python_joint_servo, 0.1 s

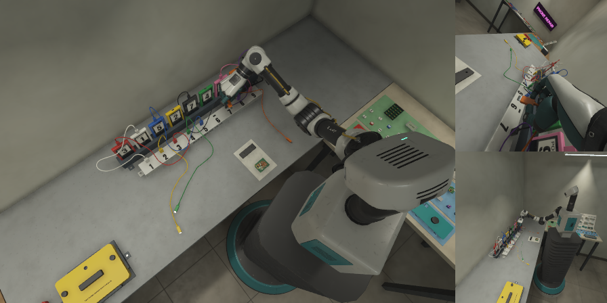R joints 34 27 83 76 -99 -68, 528 -261 146, 13 23 -96, 17 95 25, 5, tips 19 32 107, 18 59 109, 6 45 63, -10 43 56, -22 41 51. Torso joints 423. Base. Camera 170 254 1143, 21 -31 -93, -82 -58 1
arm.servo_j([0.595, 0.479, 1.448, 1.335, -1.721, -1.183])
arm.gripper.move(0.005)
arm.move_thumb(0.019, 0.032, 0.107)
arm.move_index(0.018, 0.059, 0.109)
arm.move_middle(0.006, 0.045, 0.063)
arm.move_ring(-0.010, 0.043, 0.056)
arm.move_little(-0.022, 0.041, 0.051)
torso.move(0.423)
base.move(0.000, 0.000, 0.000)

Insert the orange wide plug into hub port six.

arm.servo_j([0.536, 0.386, 1.552, 1.109, -1.635, -1.352])
arm.gripper.move(0.000)
arm.move_thumb(0.019, 0.039, 0.102)
arm.move_index(0.020, 0.047, 0.103)
arm.move_middle(0.006, 0.045, 0.062)
